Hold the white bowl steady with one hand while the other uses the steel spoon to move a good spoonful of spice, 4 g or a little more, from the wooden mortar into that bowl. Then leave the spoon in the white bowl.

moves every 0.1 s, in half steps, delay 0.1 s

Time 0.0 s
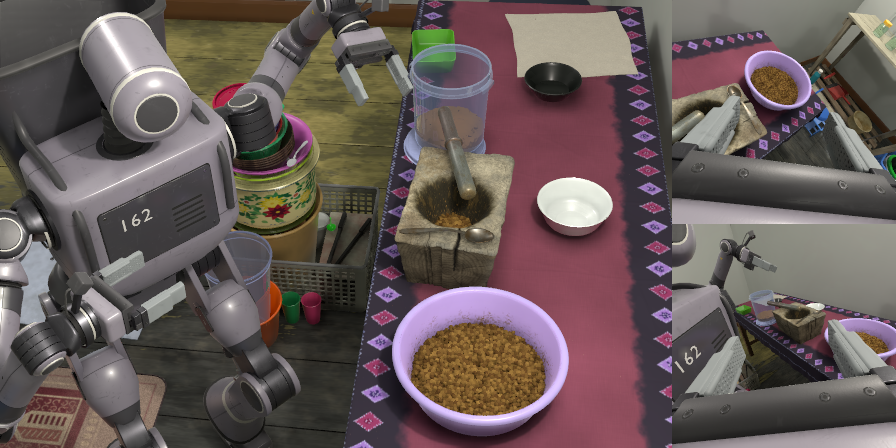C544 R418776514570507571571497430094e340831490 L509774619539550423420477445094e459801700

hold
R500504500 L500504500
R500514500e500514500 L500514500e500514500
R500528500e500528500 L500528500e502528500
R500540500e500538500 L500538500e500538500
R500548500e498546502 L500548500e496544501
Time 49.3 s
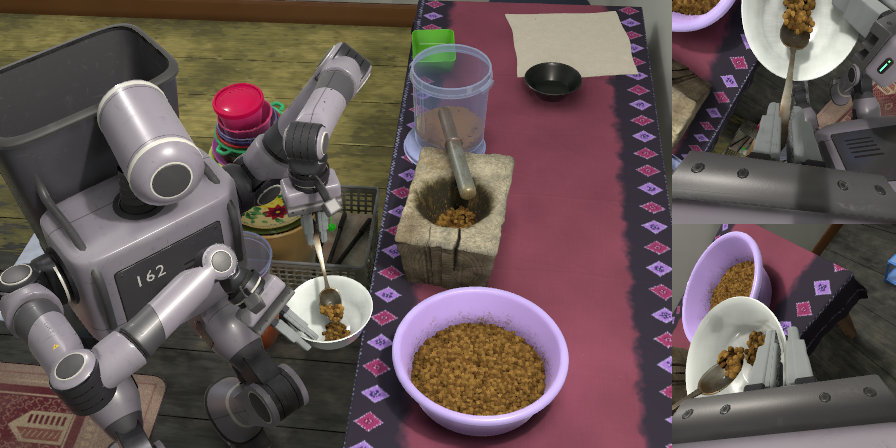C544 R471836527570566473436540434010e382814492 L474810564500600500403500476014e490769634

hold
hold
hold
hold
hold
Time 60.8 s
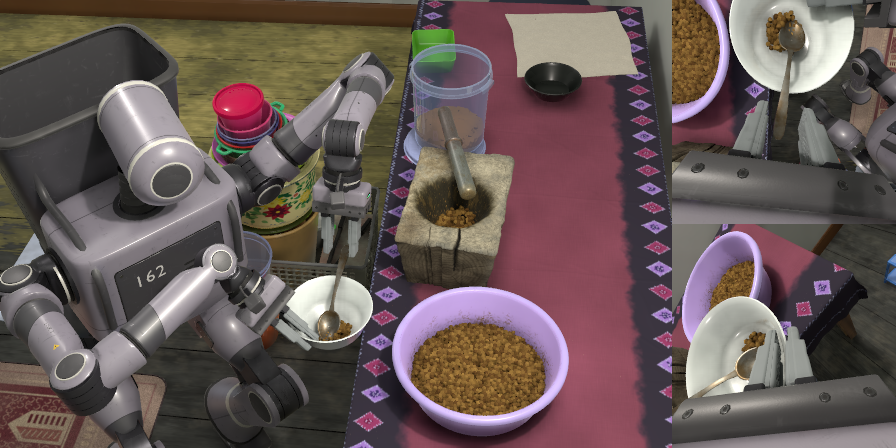C544 R471837527570566473436540434010e382814492 L484817564492595471405501530037e500784649

L459500482470544488500
L455518480467548485500
L457528480465546485500
L457536482465542485500
L463536485472534486500
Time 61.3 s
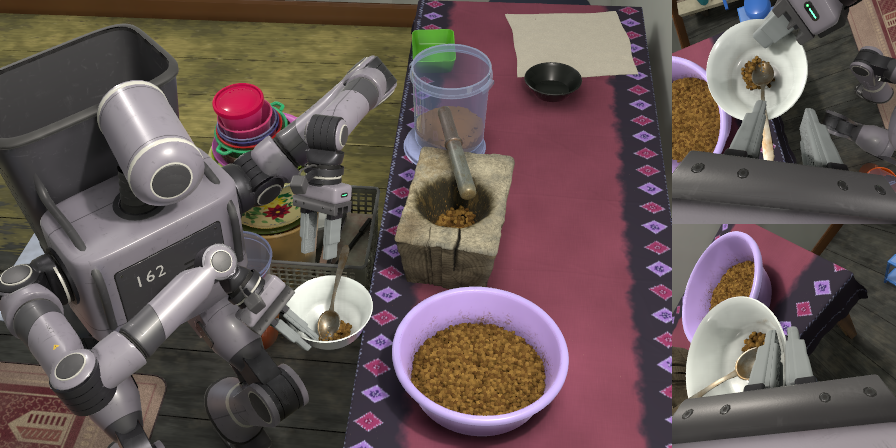C544 R471836527570566473436540434010e382814492 L474817560487585450424524561041e503791654

L474528490480524489500
L487516494489514494500
hold
hold
L500500500
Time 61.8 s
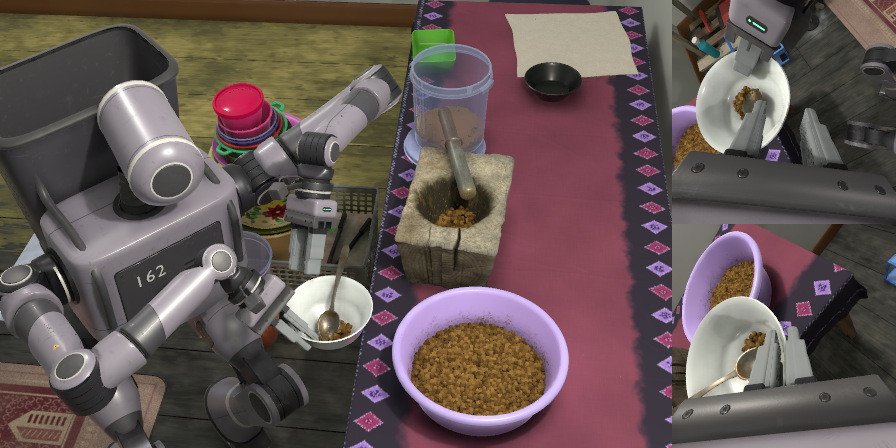C544 R471836527570566473436540434010e382814492 L468824557483577439440541569041e505797656

hold
hold
hold
hold
L497514492
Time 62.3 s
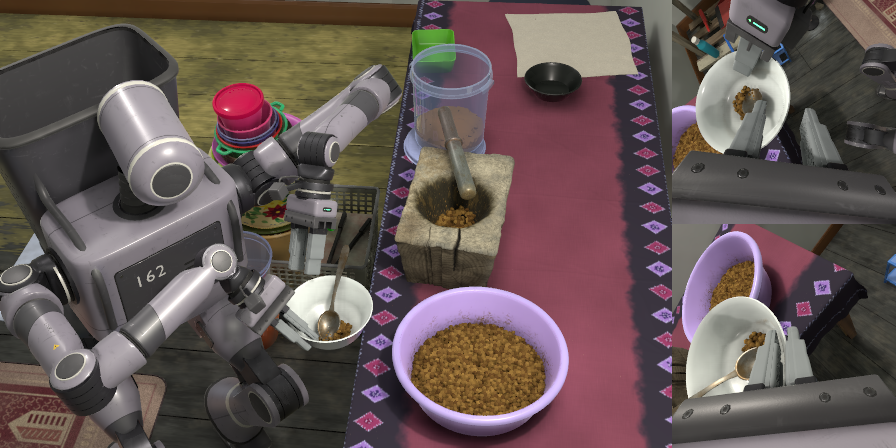C544 R471836527570566473436540434010e382814492 L468824557483578439440540569041e505797656

L493530483e508500483
L493540477
L493542477
L493538477
L495532481
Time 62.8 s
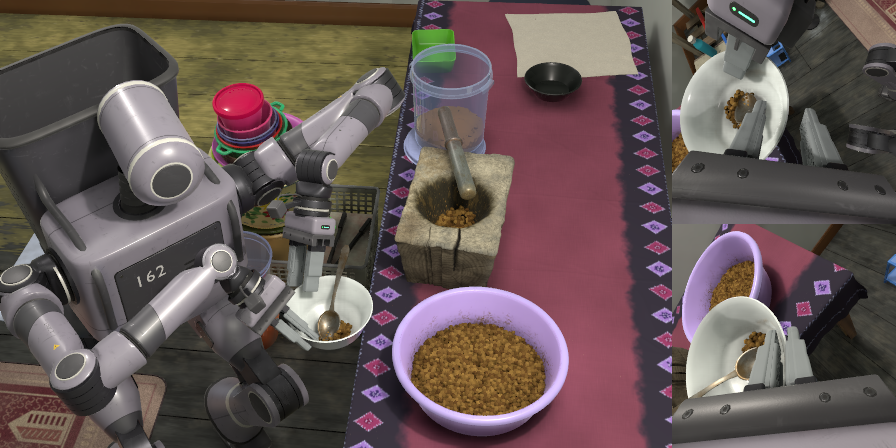C544 R471836527570566473436540434010e382814492 L466832553483578439440540569041e506796652

L496520488
hold
hold
L502498502500500500460
hold
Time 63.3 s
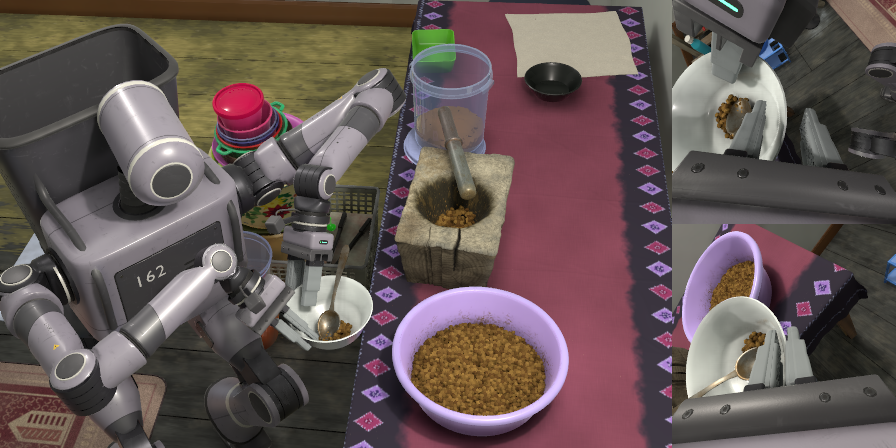C544 R471836527570566473436540434010e382814492 L465836550483578439440540569041e506794649

L500500500
hold
hold
hold
hold
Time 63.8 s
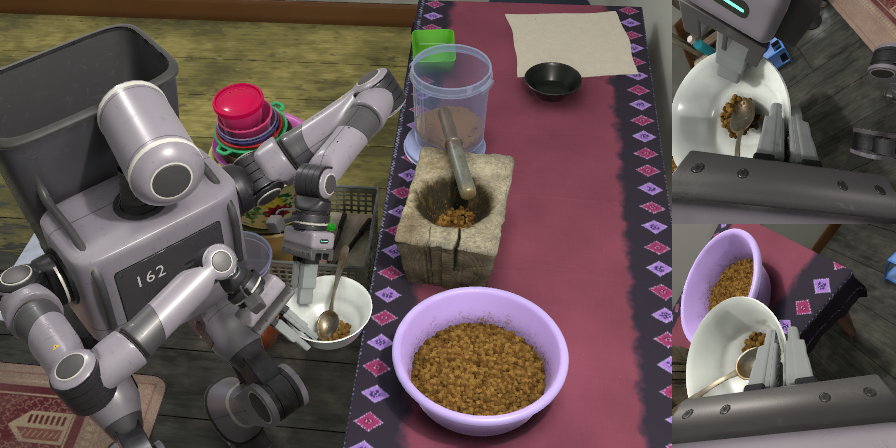C544 R471837527569567473436539434010e382814492 L466836550483577439440541568009e506794649

hold
hold
hold
hold
R502496498499502496533
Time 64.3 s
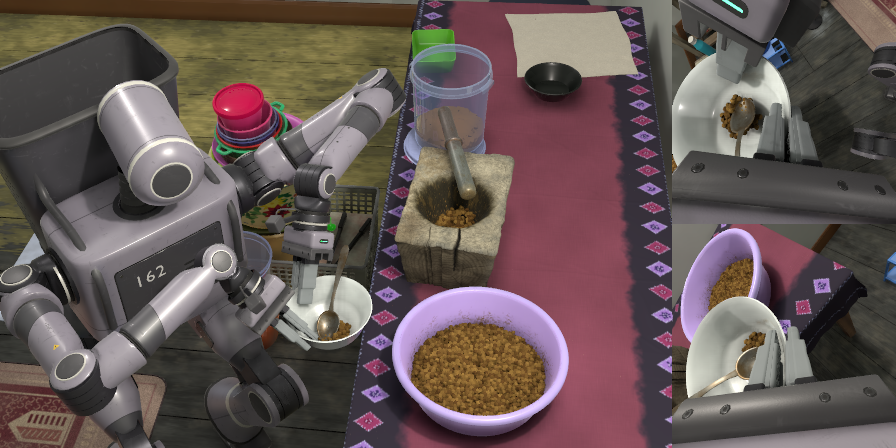C544 R471837527569567473436539434010e382814492 L466836550484577438440542568009e506794649

hold
hold
hold
hold
hold
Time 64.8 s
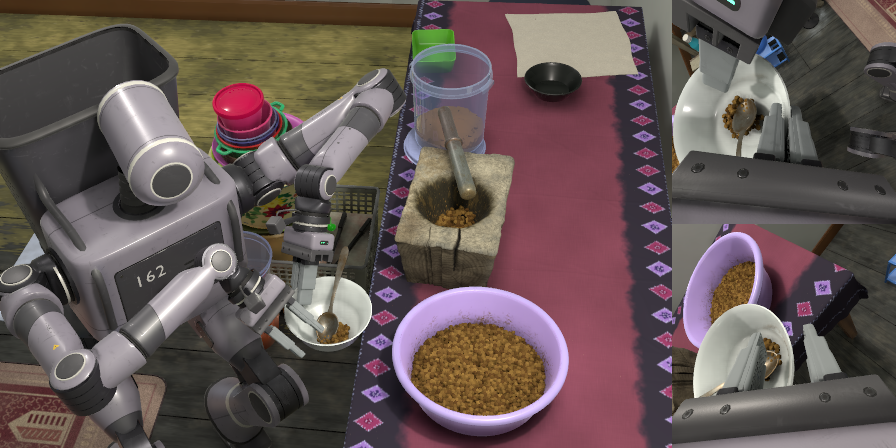C544 R471836527570566473436540434043e382814492 L465837550482578440439539569009e506794649

R492494503
R479482509
R462462516
R446442520
R441424523 L508494499498498498500
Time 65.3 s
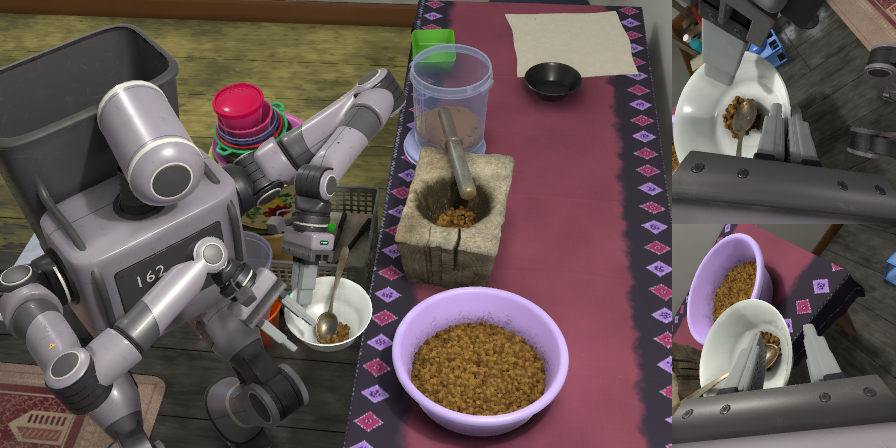C544 R466832528570566473437540434043e381811491 L466837550482578440439540569009e506794649

R445414522 L524490497498494498500
R451408521 L549482491500486498500
R456406519 L577474485500478500500
R464418513 L596466482498472498500
R473442510500498502500 L607464482498468498500
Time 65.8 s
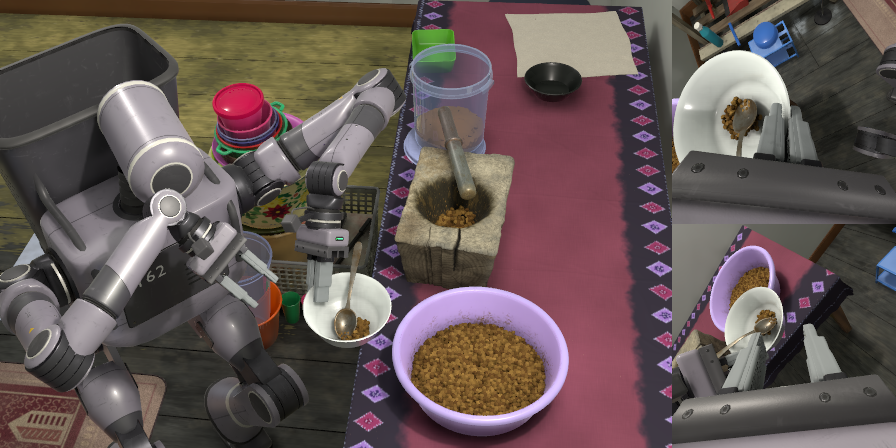C544 R452808534570566472436540434043e376798493 L476833548489578438433539563009e506795650

R483466507 L609464484500466498500
R494486503 L610468490500466498500e501498496
L611472500500464498500e502504500
L609476514498462498500
L603480529498462498500
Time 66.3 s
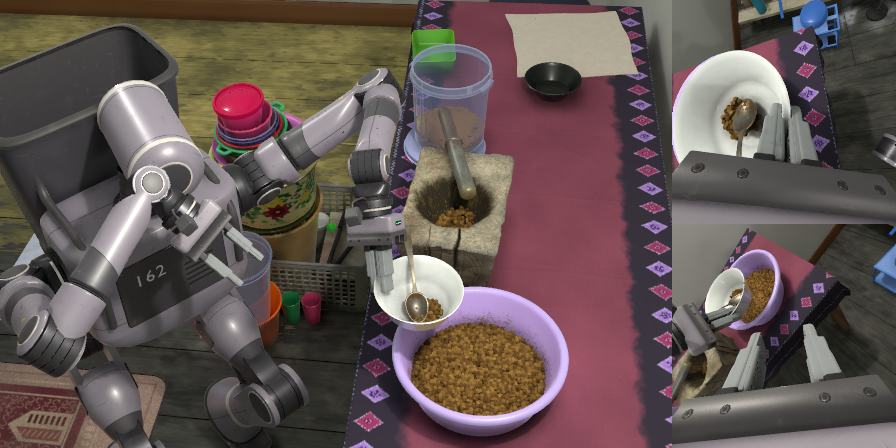C544 R448800535570566473437540434043e374793495 L509824545511578439415539535009e506796651

L597488540500462498500
L594494549500462498500
L591494555500462498500
L589494558500462498500
L589496558500462498500e502520516
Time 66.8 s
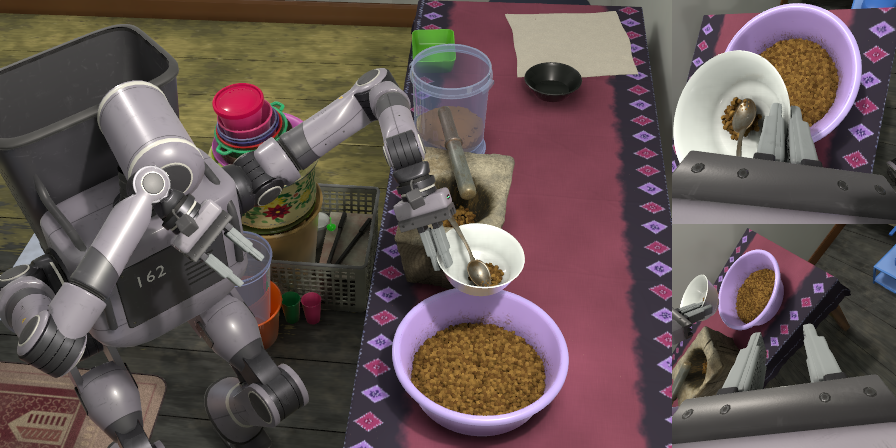C544 R448800535570566473437540434043e374793495 L533822556530578445408540506009e506799656

L587498558500462498500e504520512
L590496560502462498500
L588496560502462498500
L588496560500462498500
L588496560500462498500
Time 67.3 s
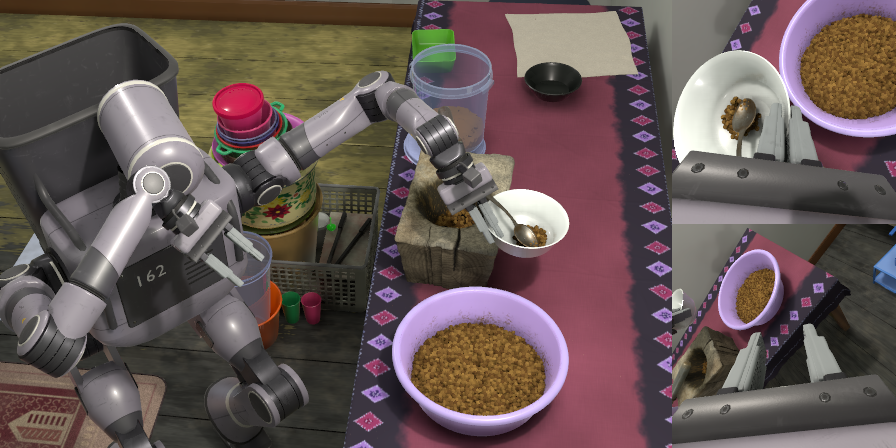C544 R448800535570566473437540434043e374793495 L558821573548578460412540473009e506802658

L588494560502462498500
L586494560502462498500e504492483
L586494560502462498500
L586494560502462498500
L586492560502462498500
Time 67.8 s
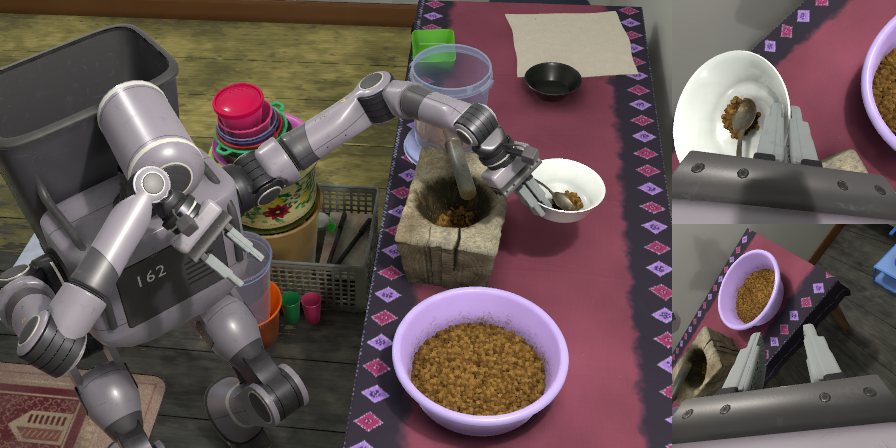C544 R448800535570566473437540434043e374793495 L583821589559578480428539443009e507800655

L584500560502462498500
L579506557502462498500
L568524549502462498500
L550550537502462498500
L532578526502464498500
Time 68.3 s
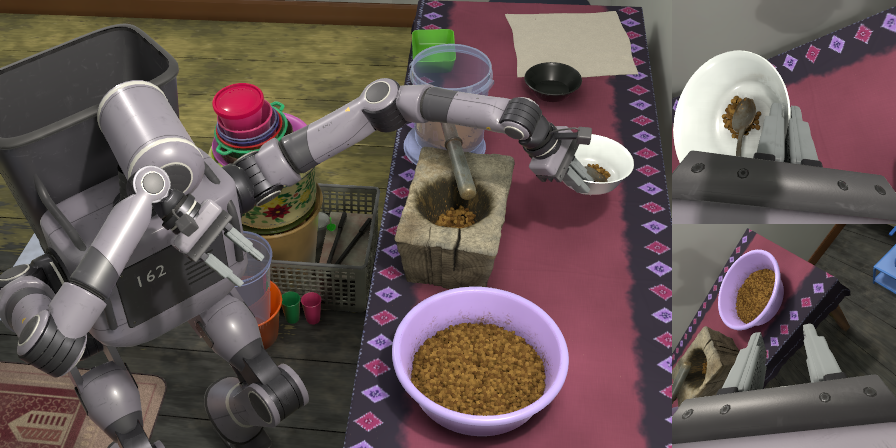C544 R448800535570566473437540434043e374793495 L604823605562578502453539421009e509796641

L514598512502468498500
L503606506502472498500e515536492
L499608504502474500500
L496598513502478500500
L494574525502484500500
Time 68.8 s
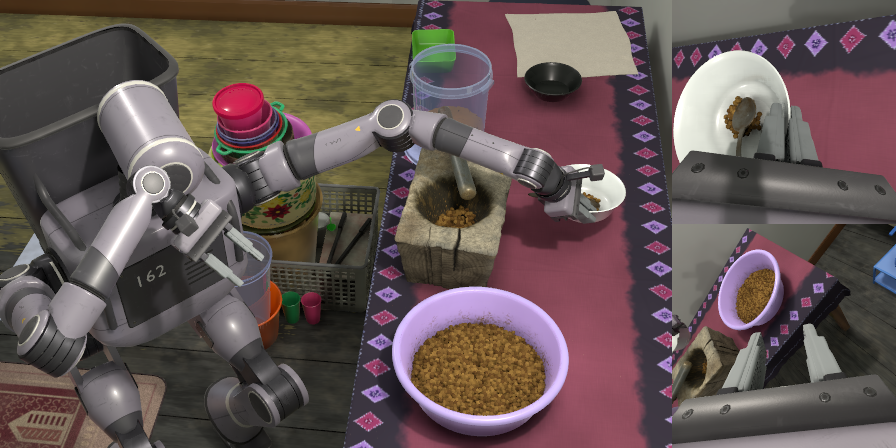C544 R448800536570566473437540434043e374793495 L609850609559578521479540411009e514805635

L493548535500492500500
L494530531
L497514521
L497502508
hold
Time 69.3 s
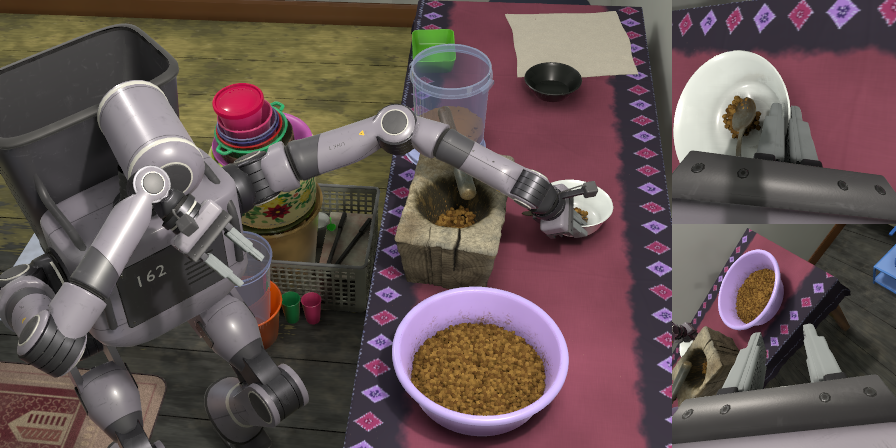C544 R448800535570566473437540434043e374793495 L608864616558578525486540409009e514809639

hold
hold
L500498500504500499500
hold
L500500500
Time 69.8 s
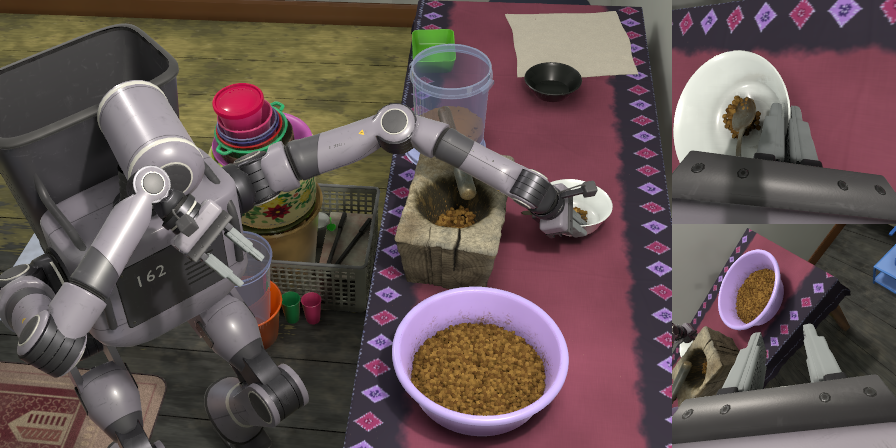C544 R448800535570566473437540434043e374793495 L608864617558578526486540410009e514809639

L500502500
L500506500
L500508500
L498510500
L500498500
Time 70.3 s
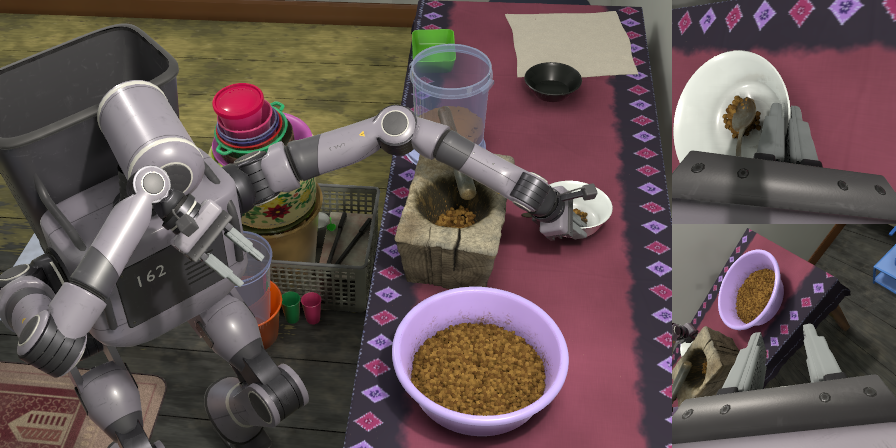C544 R448800535570566473437540434043e374793495 L608865617558577526486541410009e514809638

hold
hold
L498498500
hold
hold
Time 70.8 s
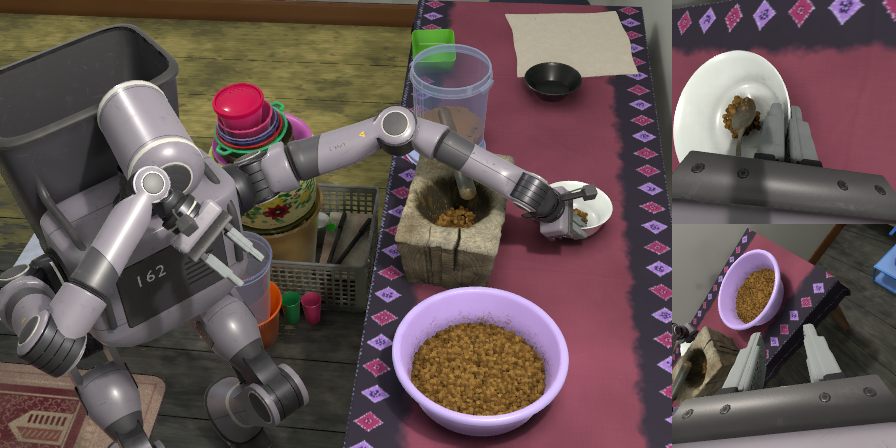C544 R448800535570566473437540434043e374793495 L608865617558577526486541410009e514809638

hold
hold
hold
hold
hold
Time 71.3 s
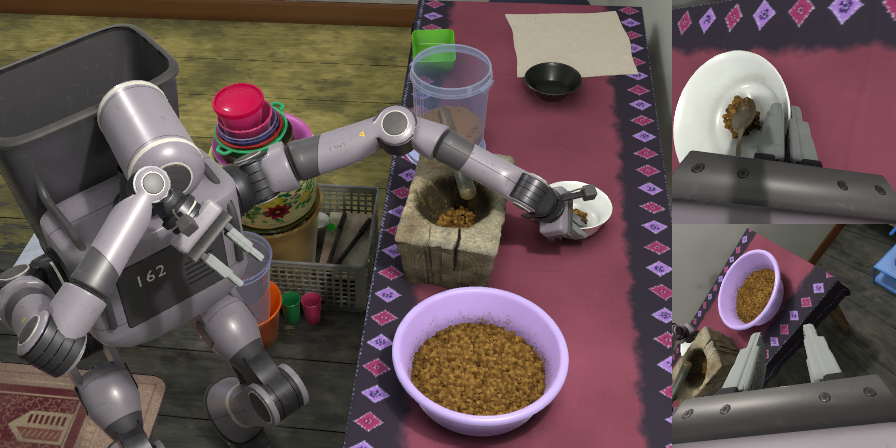C544 R448800535570566473437540434043e374793495 L608865617558577526486541410009e514809638

hold
hold
hold
hold
hold
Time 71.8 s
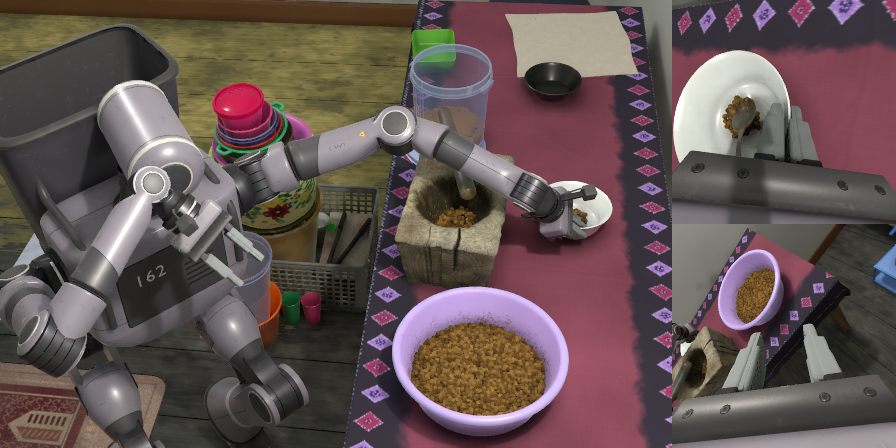C544 R448800535570566473437540434043e374793495 L608865617558577526486541410009e514809638

hold
hold
hold
hold
hold
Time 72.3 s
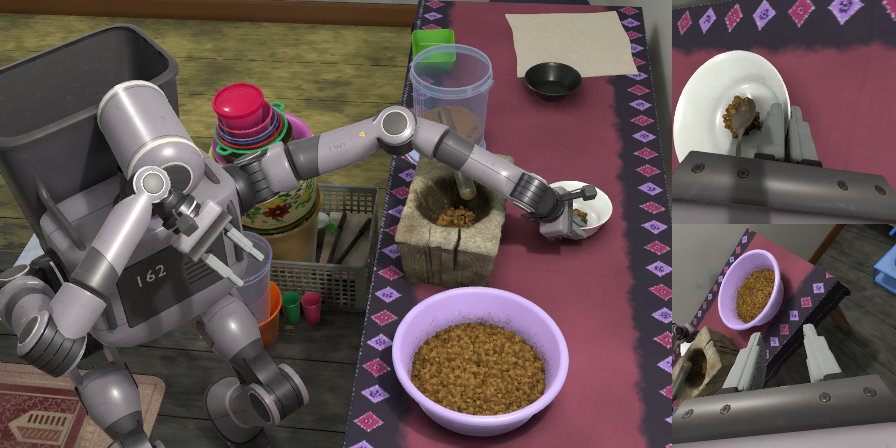C544 R448800535570566473437540434043e374793495 L608865617558577526486541410009e514809638

hold
hold
hold
hold
hold
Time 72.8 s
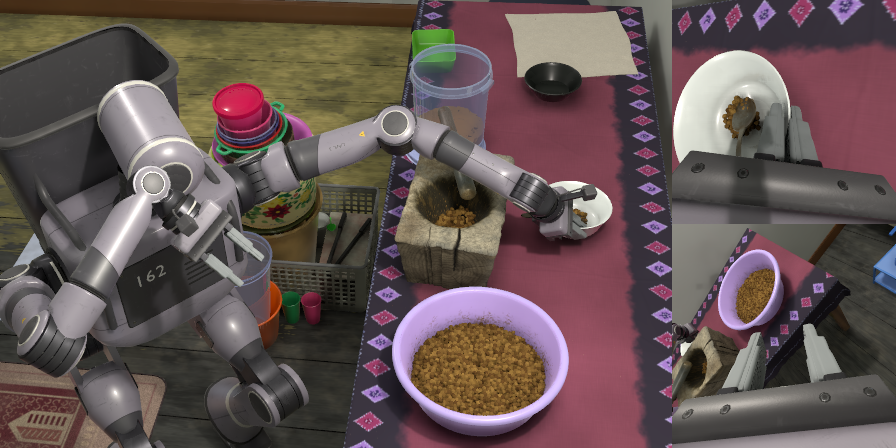C544 R448800535570566473437540434043e374793495 L608865617558577526486541410009e514809638

hold
hold
hold
hold
hold
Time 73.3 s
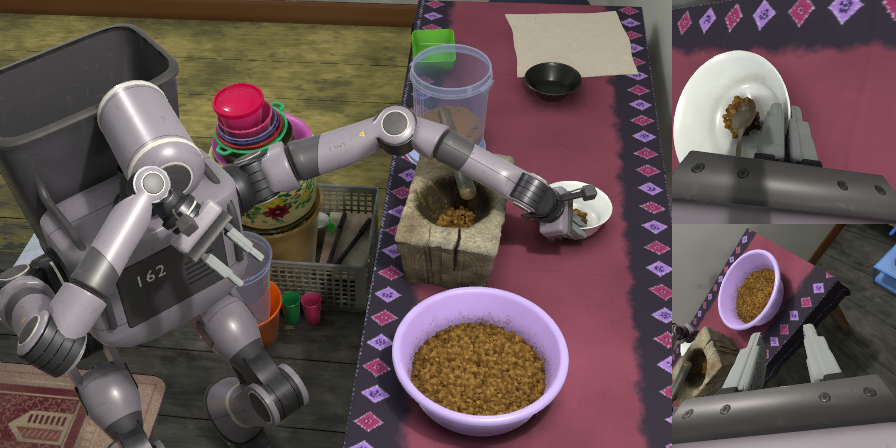C544 R448800535570566473437540434043e374793495 L608865617558577526486541410009e514809638

hold
hold
hold
hold
hold
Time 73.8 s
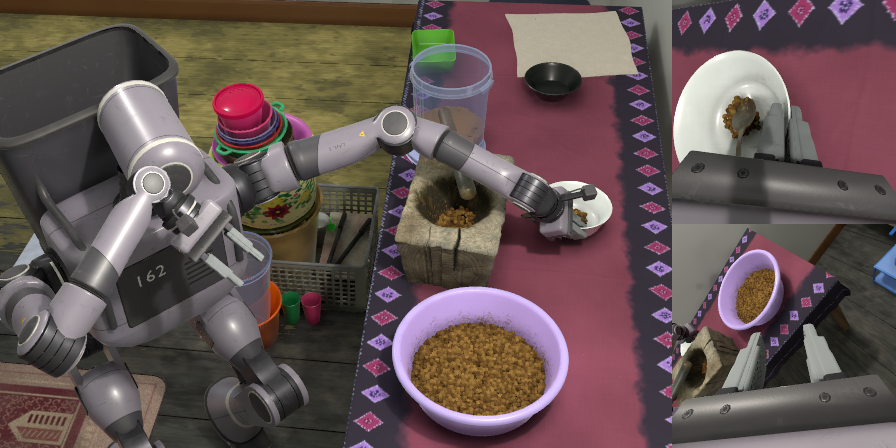C544 R448800535570566473437540434043e374793495 L608865617558577526486541410009e514809638

hold
hold
hold
hold
hold
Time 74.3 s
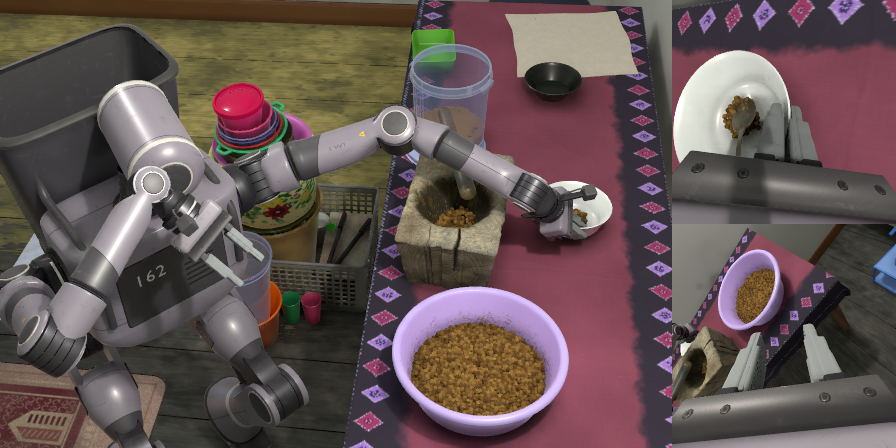C544 R448800535570566473437540434043e374793495 L608865617558577526486541410009e514809638

hold
hold
hold
hold
hold
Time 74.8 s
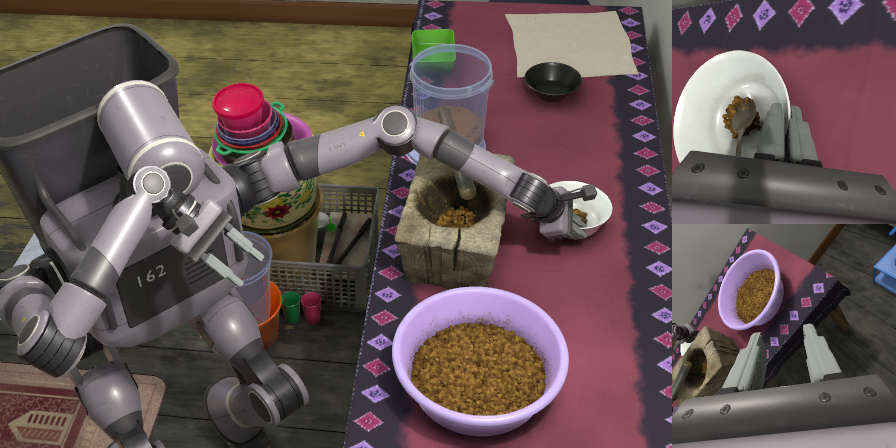C544 R448800535570566473437540434043e374793495 L608865617558577526486541410009e514809638

L500500500498500500536
hold
L500500500
hold
hold
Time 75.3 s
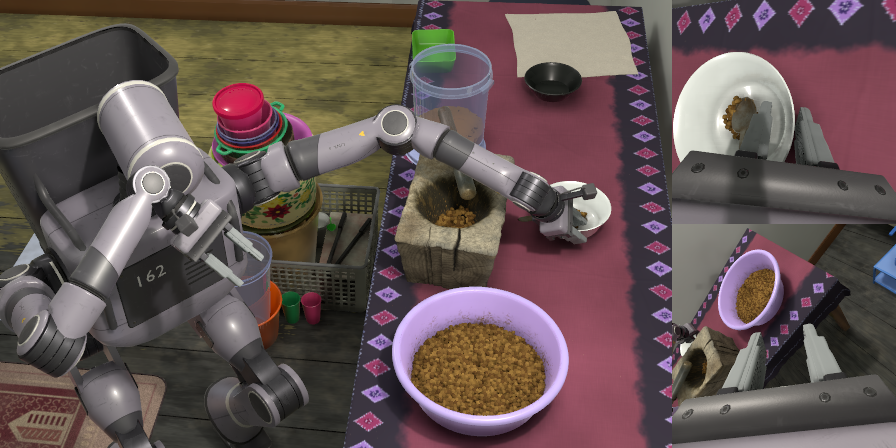C544 R448800535570566473437540434043e374793495 L608865617558578525486540409044e514809639

hold
L496496499
L485482494
L474462488
L459440480
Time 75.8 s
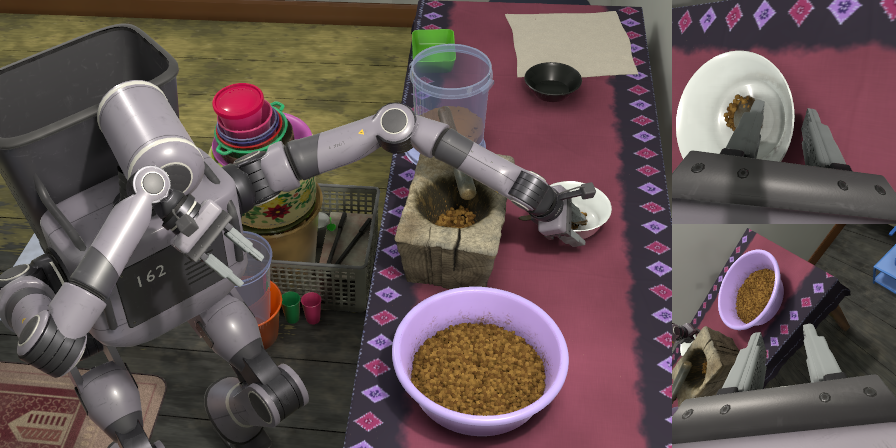C544 R448800535570566473437540434043e374793495 L606862616558578525486540410045e513807641

L450420477
L453408481
L461404483
L465402485e486468502
L467408485e488470498
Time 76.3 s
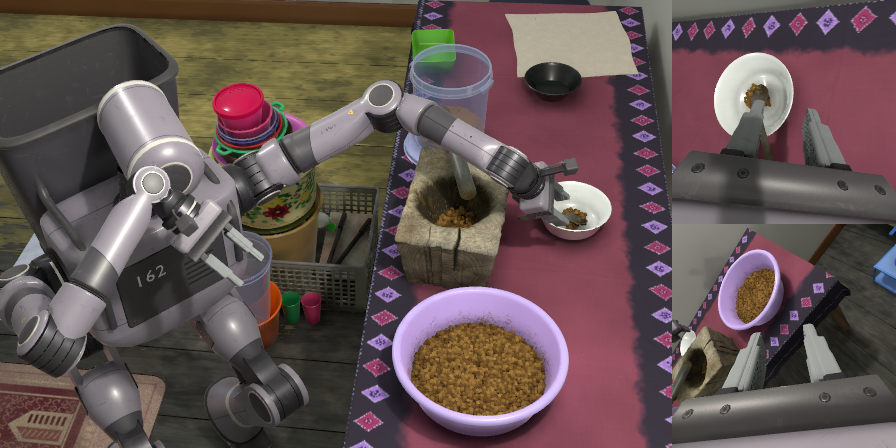C544 R448800535570566473437540434043e374793495 L595841611558577525486540410045e509799646

L474430490
L485456494
L493480497
hold
hold
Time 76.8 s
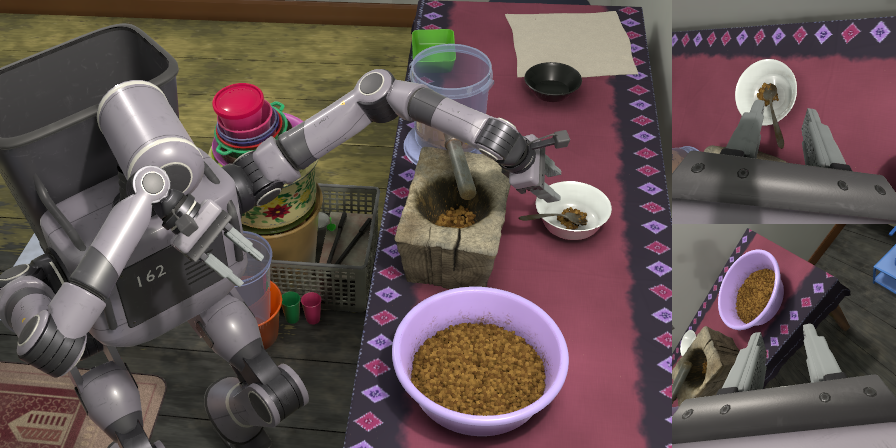C544 R448800535570566473437540434043e374793495 L589825608558578525486540410045e507793646

hold
hold
hold
hold
hold
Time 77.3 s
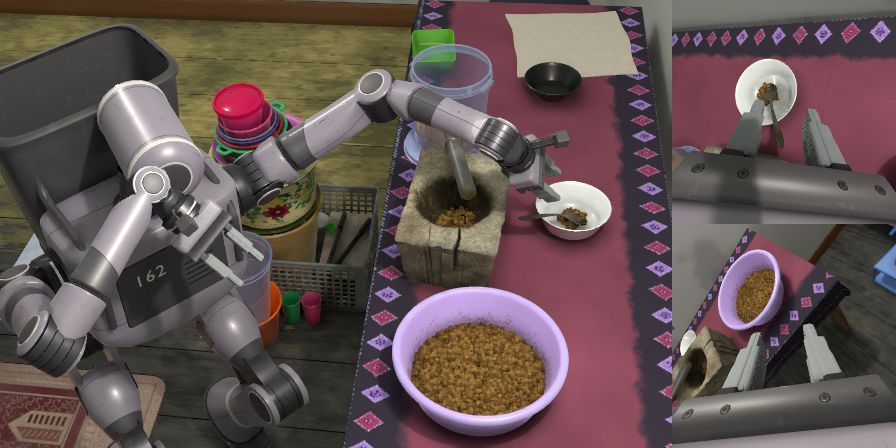C544 R448800535570566473437540434043e374793495 L589825608558578525486540410045e507793646

hold
hold
hold
hold
hold
